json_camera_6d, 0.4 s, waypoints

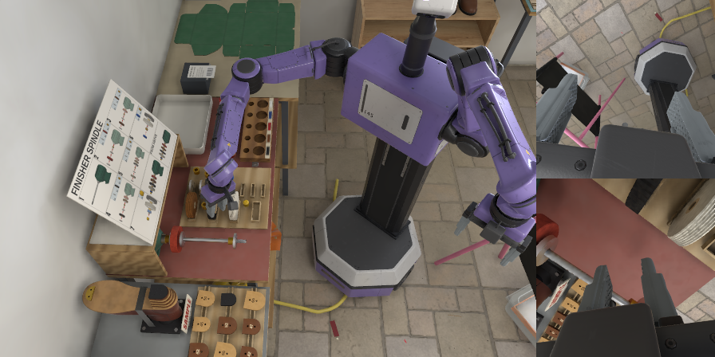R -163 96 1391, -16 62 77, 74 -44 51, 32. L 451 135 929, 4 57 82, -73 -55 42, 94. Camera 1347, -4 -57 -82
{"right": {"position": [-0.163, 0.096, 1.391], "rotation": [-0.652, -0.650, 0.390, 0.742, -0.440, 0.505], "gripper": 0.032}, "left": {"position": [0.451, 0.135, 0.929], "rotation": [-0.685, 0.610, -0.397, -0.727, -0.547, 0.415], "gripper": 0.094}}

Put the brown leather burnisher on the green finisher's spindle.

{"right": {"position": [-0.233, 0.059, 1.439], "rotation": [-0.201, -0.804, 0.560, 0.979, -0.144, 0.146], "gripper": 0.032}, "left": {"position": [0.451, 0.135, 0.929], "rotation": [-0.685, 0.611, -0.398, -0.728, -0.546, 0.415], "gripper": 0.094}}
